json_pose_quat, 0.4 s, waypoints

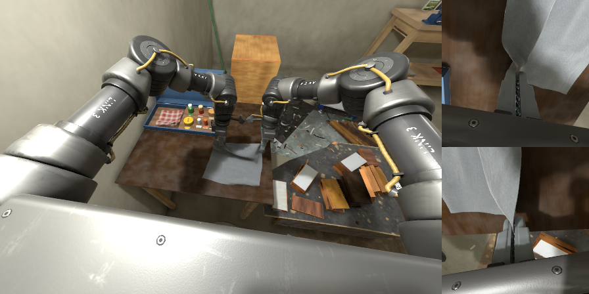R 542 -134 88, -25 -1 -97, 97 1 -25, 2. L 539 67 88, -17 1 -99, -99 0 17, 2. Head 8 56. Camera 120 10 678, 55 8 -83, 14 -99 0
{"right": {"position": [0.542, -0.134, 0.088], "rotation": [0.088, -0.698, -0.704, 0.092], "gripper": 0.002}, "left": {"position": [0.539, 0.067, 0.088], "rotation": [0.057, 0.706, -0.704, -0.061], "gripper": 0.002}, "head": [0.141, 0.979]}

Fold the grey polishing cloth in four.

{"right": {"position": [0.578, -0.134, 0.045], "rotation": [0.071, -0.700, -0.706, 0.076], "gripper": 0.000}, "left": {"position": [0.574, 0.066, 0.045], "rotation": [0.030, 0.707, -0.706, -0.030], "gripper": 0.005}}
